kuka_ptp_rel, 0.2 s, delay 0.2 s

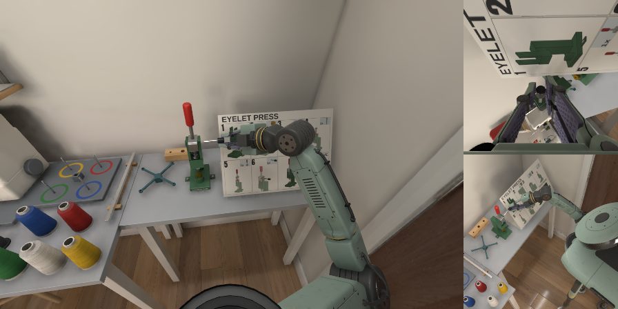R joints 71 57 -56 126 85 -73 -75, 727 9 218, 60 65 -47, -57 -7 -82, 17. Torso joints 606. Base. Camera 240 -1 583, 75 -1 -66, -1 -100 0

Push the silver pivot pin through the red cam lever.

PTP_REL {A1 -0.73, A2 -0.21, A3 -0.49, A4 -0.71, A5 -0.85, A6 0.44, A7 -0.28}
GRIP(11.0)
